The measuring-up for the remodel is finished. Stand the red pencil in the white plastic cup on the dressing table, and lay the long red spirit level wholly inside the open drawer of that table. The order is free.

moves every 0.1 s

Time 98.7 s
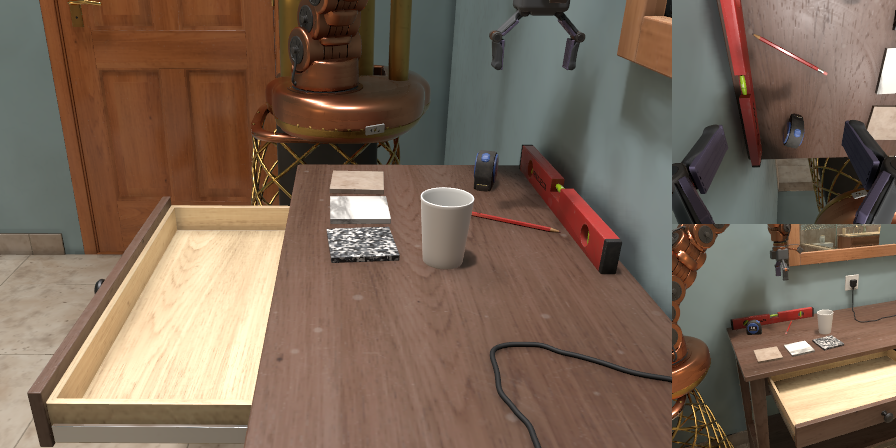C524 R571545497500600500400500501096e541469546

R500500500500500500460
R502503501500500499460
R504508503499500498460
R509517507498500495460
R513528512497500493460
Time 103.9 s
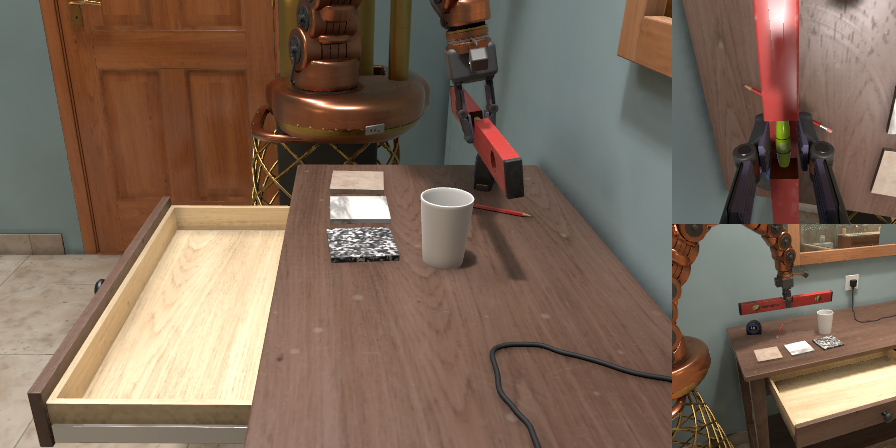C524 R550570497519598490402519500022e519471546

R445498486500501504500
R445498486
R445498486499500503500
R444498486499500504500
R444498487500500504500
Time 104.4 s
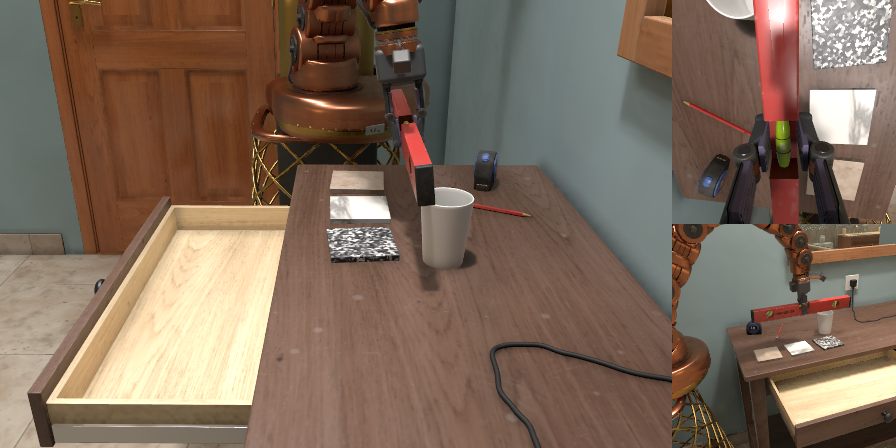C524 R521570490513599490401514500022e501471543

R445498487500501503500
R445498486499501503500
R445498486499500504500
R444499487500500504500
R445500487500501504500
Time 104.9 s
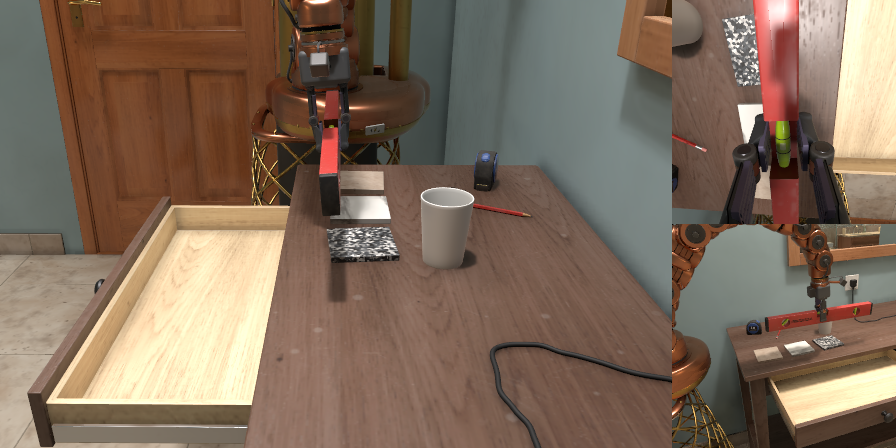C524 R492570483508599491400509501022e484473539

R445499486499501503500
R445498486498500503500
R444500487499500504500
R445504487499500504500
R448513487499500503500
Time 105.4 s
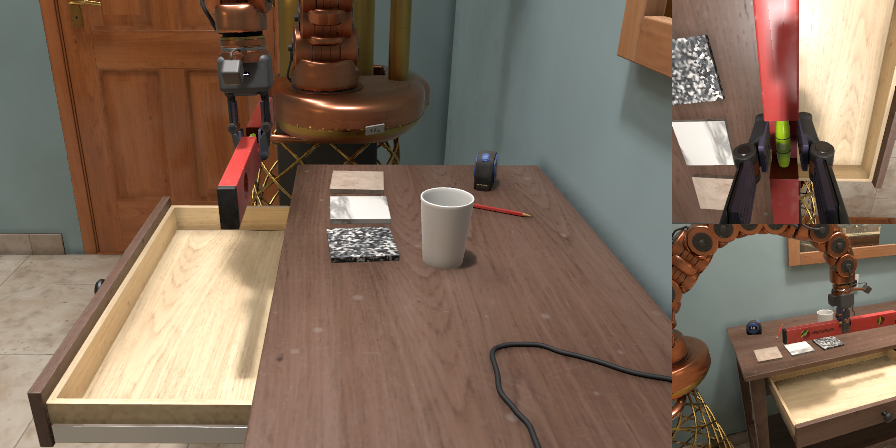C524 R463572476504599491400504500022e468478535

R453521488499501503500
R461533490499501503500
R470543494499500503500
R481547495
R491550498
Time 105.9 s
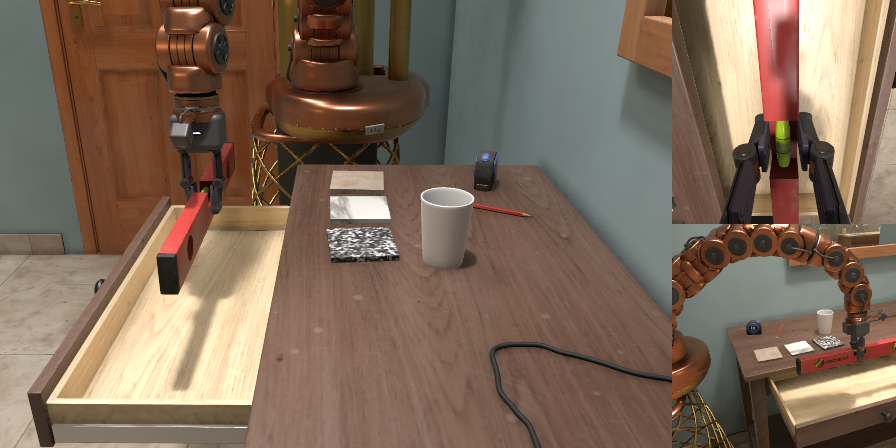C524 R447593472500600490400501500022e459494527

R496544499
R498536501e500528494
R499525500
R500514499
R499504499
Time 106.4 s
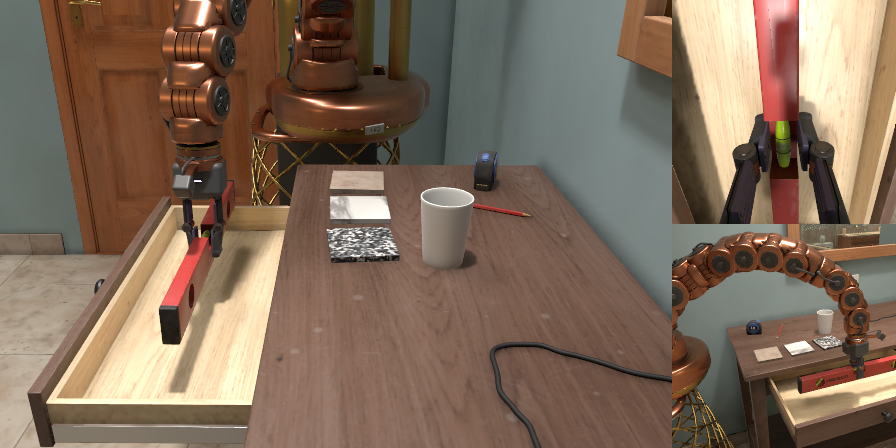C524 R446609472500599490400500501022e459507523

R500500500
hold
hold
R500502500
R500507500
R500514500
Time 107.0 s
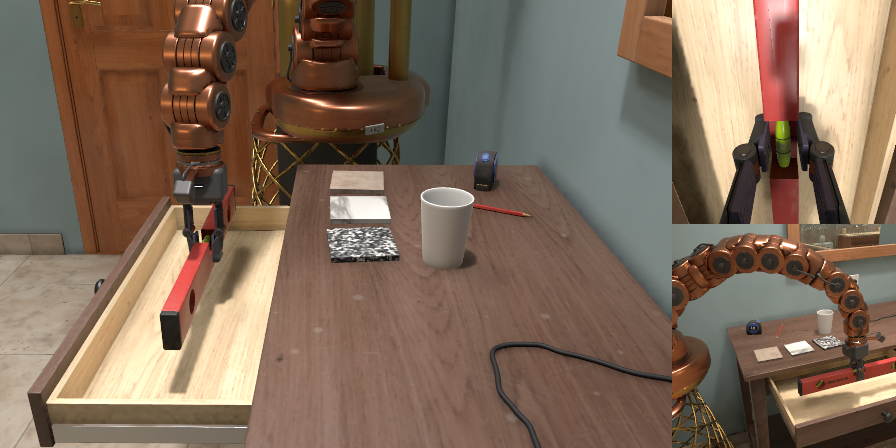C524 R446611472500599490400500501022e459509523

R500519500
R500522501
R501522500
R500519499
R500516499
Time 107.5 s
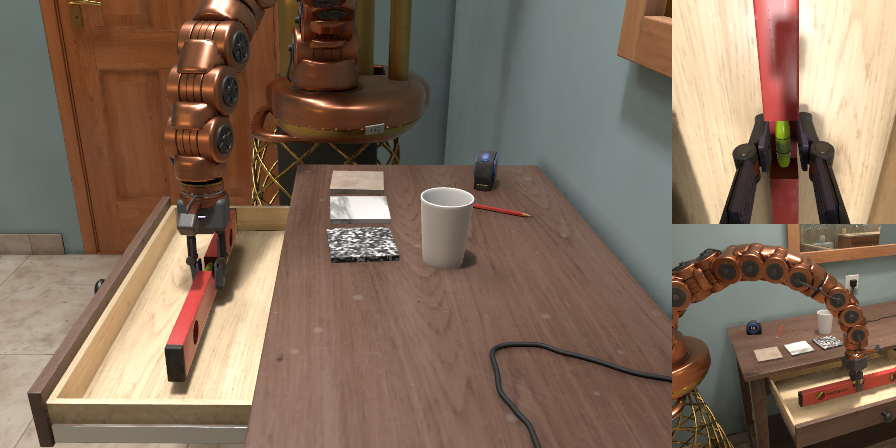C524 R446623472500599490400500501022e459518520

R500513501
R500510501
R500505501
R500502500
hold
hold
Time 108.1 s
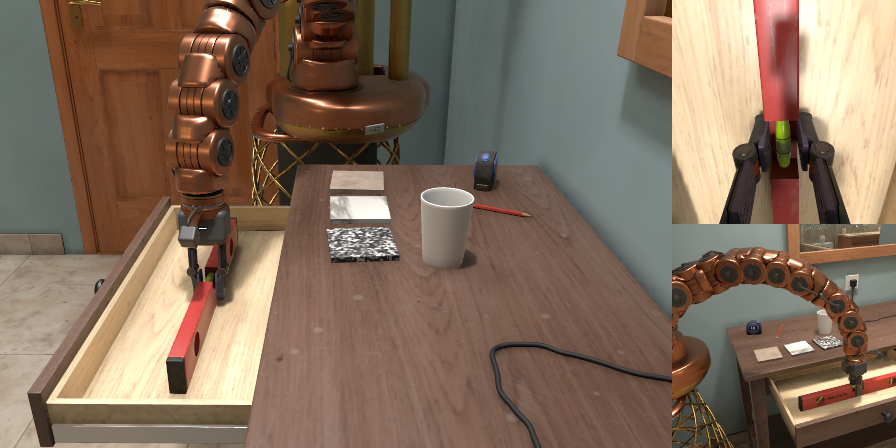C524 R446627472500599490400500501022e460522519

R500499500
hold
hold
hold
R500500500500500500520
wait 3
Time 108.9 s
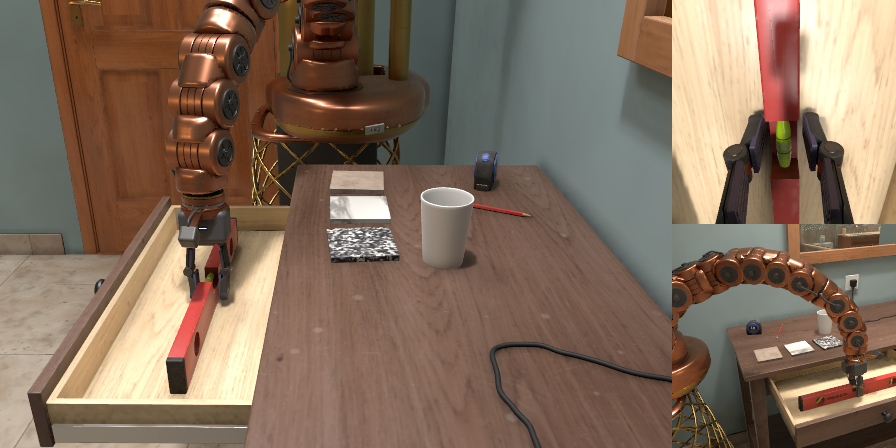C524 R446627472500599490400500501037e460522519

hold
hold
R500498500
R500492500
R500482500
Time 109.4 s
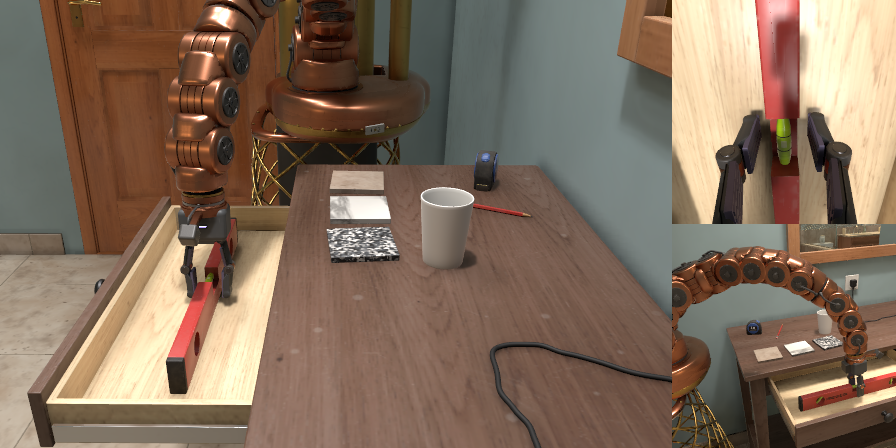C524 R446626472500599490400500501042e460521519

R500467500
R500456500500500500500
R501449500
R505448501501499500500
R513450503501497500500
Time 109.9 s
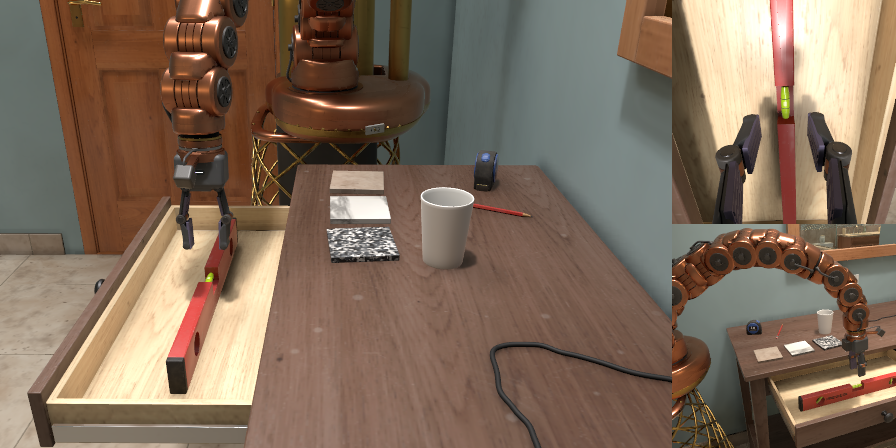C524 R447602472500599489400500500042e459502525

R522455505501494500500
R532464508502491499500
R541473509502489499500
R548484511502488500500
R552492513503487500500
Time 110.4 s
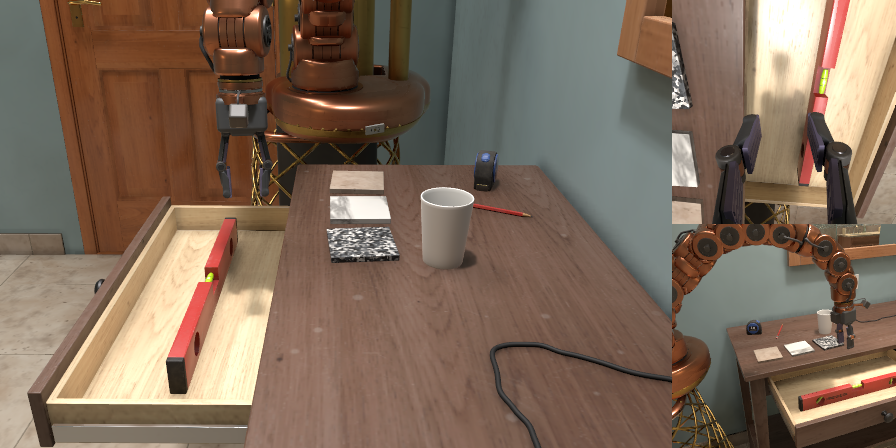C524 R465585476501599490401499484042e469486531

R554498513503487500500
R554500512502487499500
R554501513502486499500
R554500513502486500500
R554500512502486500500
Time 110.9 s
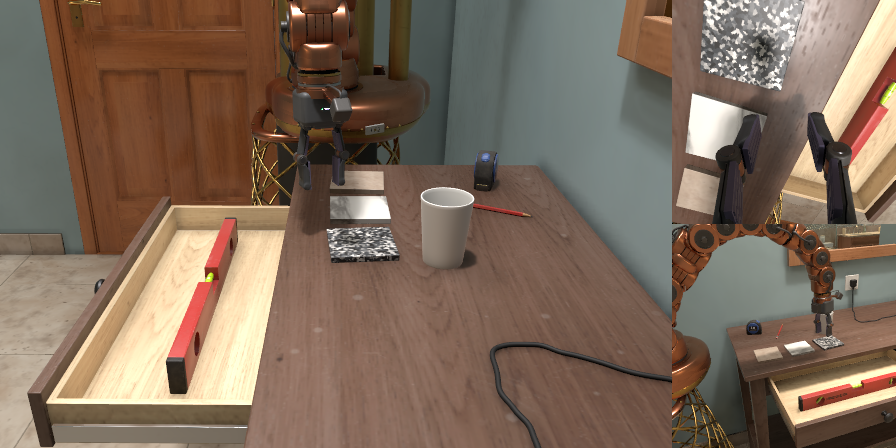C524 R494584484502600494408499460042e487482533

R553500512501487500500
R553501512501487499500
R554501513502486500500
R554501513502486500500
R553501513501487500500
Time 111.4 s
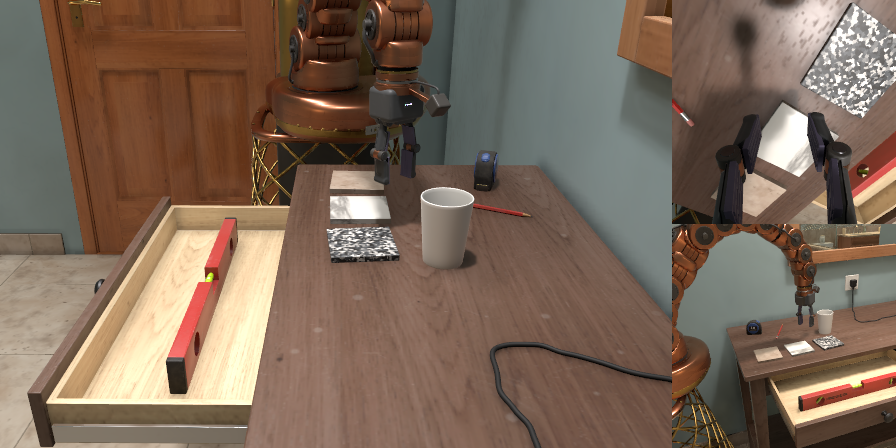C524 R523584490502600497421499439042e508481535

R552500513501487500500
R553500513501487500500
R552500512501486500500
R552501512501487500500
R551502512501487501500
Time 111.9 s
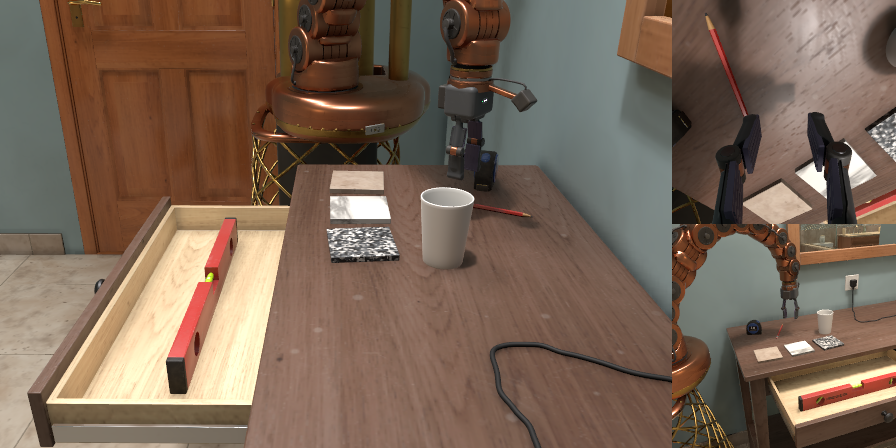C524 R551584497501600499438500421042e529482538

R548504512501488501500
R540508510501490500500
R530510506500492499500
R517509503
R507507502500498500500
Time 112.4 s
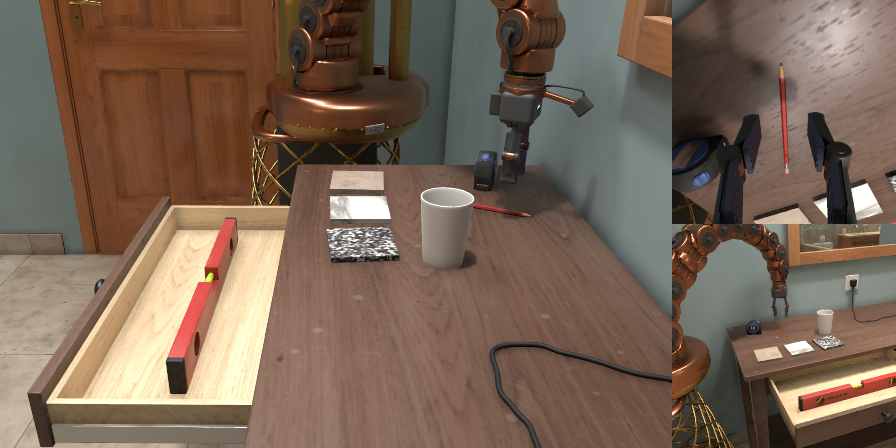C524 R570588501500600500452500412042e545487540

hold
R501501500
hold
hold
R499504500500500499487
R499508499
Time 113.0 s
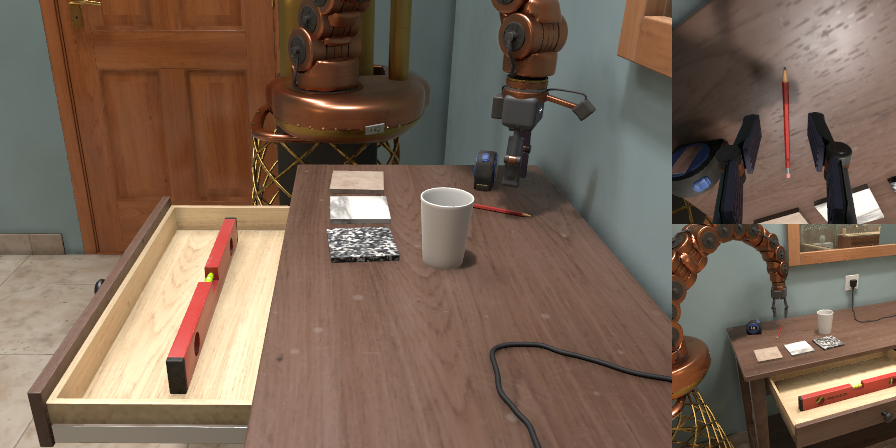C524 R571590501500600500453500412042e545489540

R499515499500501500500
R499520499
R499522500
R499520500
R499516500
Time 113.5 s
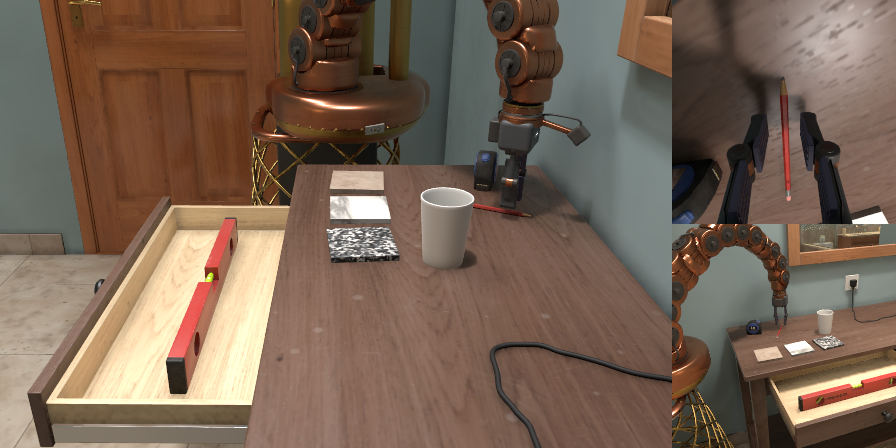C524 R570600501500600501452500412029e547496537

R500512499
R500508499
R500505500
hold
hold
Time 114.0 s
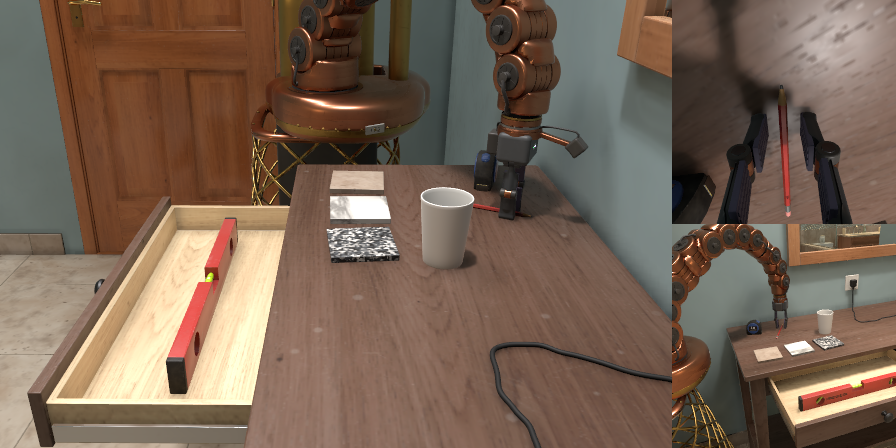C524 R570604501500600500452500412029e547498536

R500501500500500500471
hold
hold
R499501500
hold
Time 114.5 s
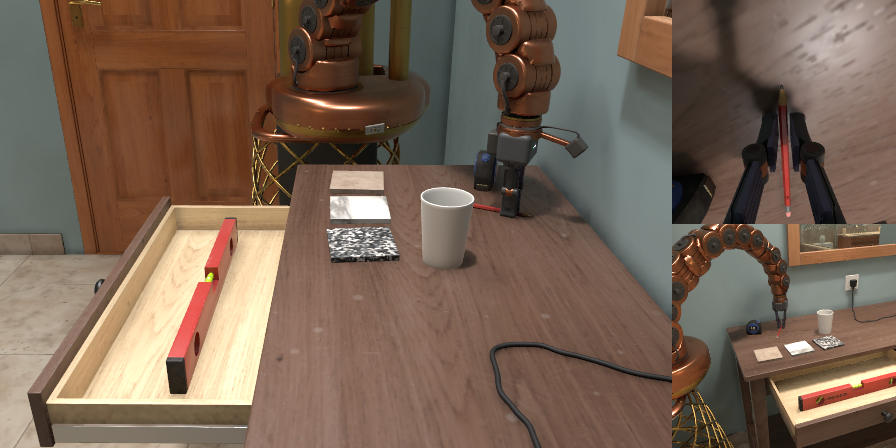C524 R570604501500600500452500412007e547498537

hold
hold
hold
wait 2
R499493499500501499500
R498483497499502498500
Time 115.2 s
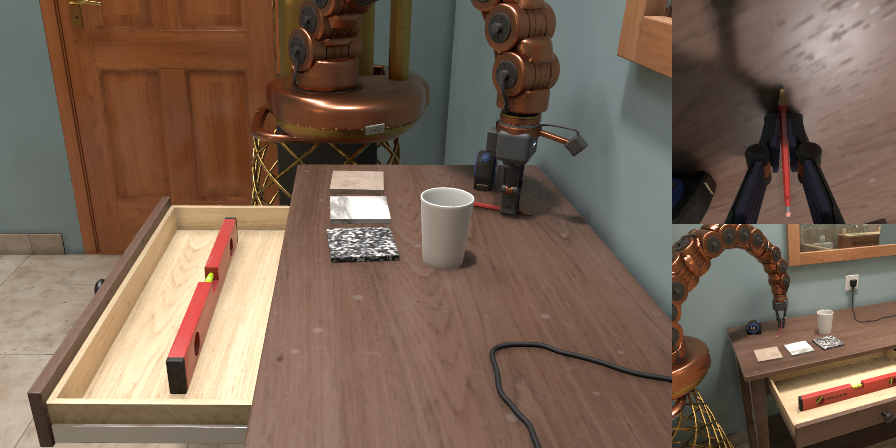C524 R570602501501600500452500413006e547497537

R494471491497504495500
R491463485494507491500
R487462482493509488500
R487465481492509487500
R486468479491510487500
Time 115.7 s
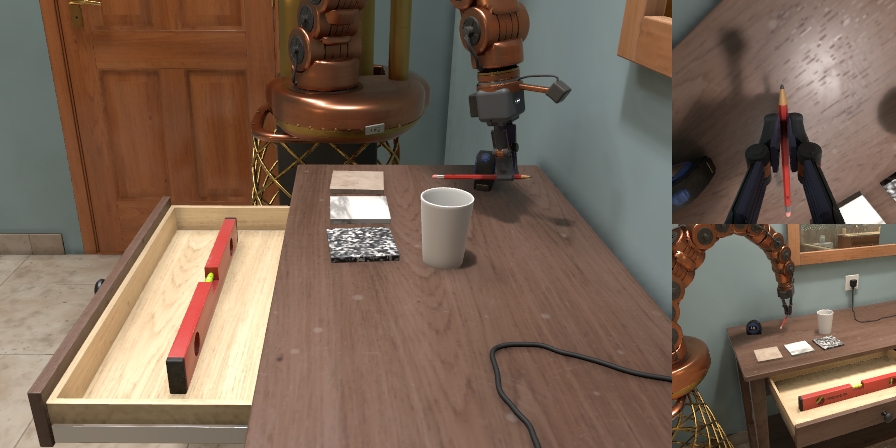C524 R564583492519597486440500420006e531484540

R487471479490510488500
R486473479490510488500
R486474478489510488500
R486475479488510489500
R486475480488510489500
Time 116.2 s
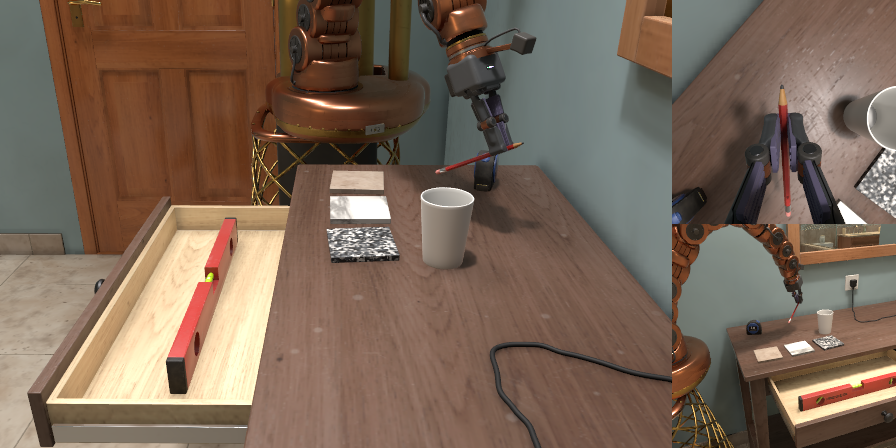C524 R557569480534586461425500433006e514476544

R485476479488510490500
R485476479488510490500
R486476479487510491500
R485476478486510491500
R485478480486510492500
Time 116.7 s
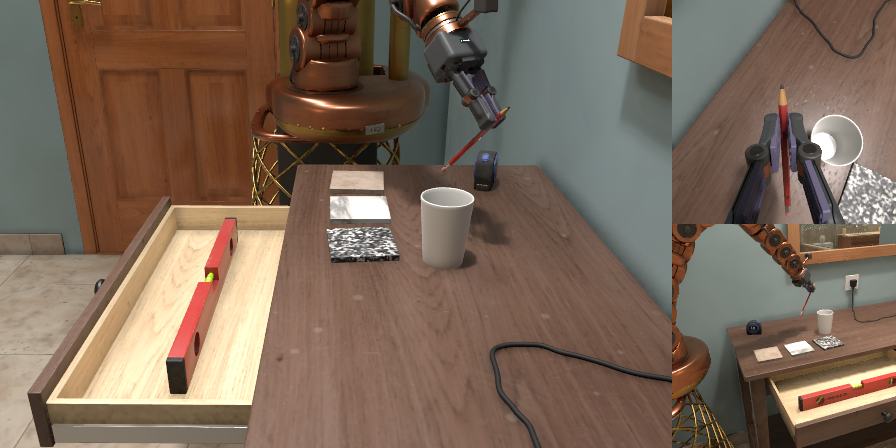C524 R549556469538567436414500449006e503473548

R485478480486510492500
R485478479486511492500
R484479479486511493500e501502502
R485481480485510494500e505505500
R486485481485509495500e506509497
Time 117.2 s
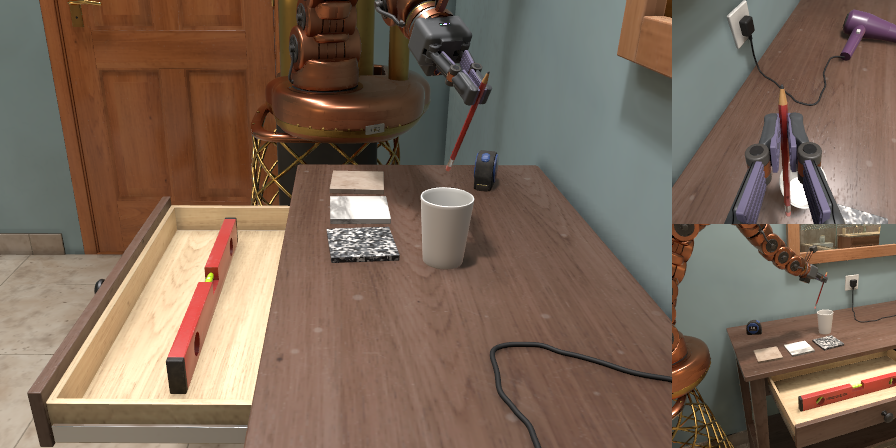C524 R541544458531543415406500465006e500475549

R488491483487509496500e507512494
R489497486489508497500e506514492
R493505491493505498500e505514492
R497510496496502499500
R499507499
